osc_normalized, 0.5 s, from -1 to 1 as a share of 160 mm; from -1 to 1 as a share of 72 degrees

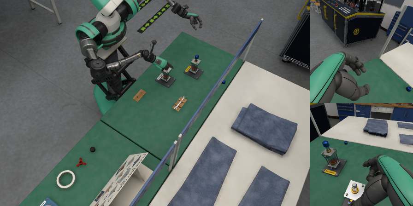R 502 46 204, 0 58 -82, 100 0 0, 71, tips 15 -11 123, 16 105 124, 6 44 80, -10 40 66, -21 39 59. L 525 453 270, 70 -26 -67, -34 -94 1, 30, tips 15 -24 124, 24 -69 125, 6 -70 125, -10 -40 66, -21 -40 59. Base. Camera 1119 -1020 1574, -30 46 -84, 82 57 2

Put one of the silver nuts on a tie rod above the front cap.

[0.000, 0.000, 0.000, 0.000, 0.000, 0.000, -0.21, -0.001, 0.077, 0.007, -0.005, -0.053, 0.007, 0.001, 0.001, -0.031, 0.000, 0.000, 0.000, 0.000, 0.000, 0.000, 0.000, 0.000, 0.000, 0.000, 0.000, 0.000, 0.37, 0.000, 0.000, 0.000, 0.000, 0.000, 0.000, 0.000, 0.000, 0.000, 0.000, 0.000, 0.000, 0.000, 0.000, 0.000, 0.000, 0.000, 0.000]
